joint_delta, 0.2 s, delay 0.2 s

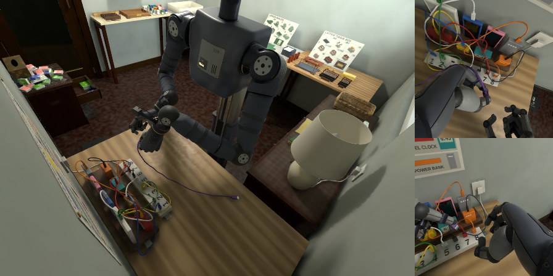R joints -4 28 -50 127 -37 -77 116, 412 -100 178, 52 39 -76, 69 -71 11, 15, tips 17 26 106, 17 68 108, 6 43 74, -10 40 66, -21 39 59. L joints 25 16 -46 114 28 -89 109, 446 -41 218, -10 -76 -65, -69 -41 59, 0, tips 14 -38 124, 16 -57 126, 7 -45 63, -10 -43 56, -22 -41 51. Torso joints 886. Base. Camera 708 497 856, -56 -42 -72, -69 71 12

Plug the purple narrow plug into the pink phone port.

R565544548483671504406499t500500500i500500500m500500500r500500500l500500500 L577517463428491576371500t502488496i502511496m500500500r500500500l501501501 B500500500
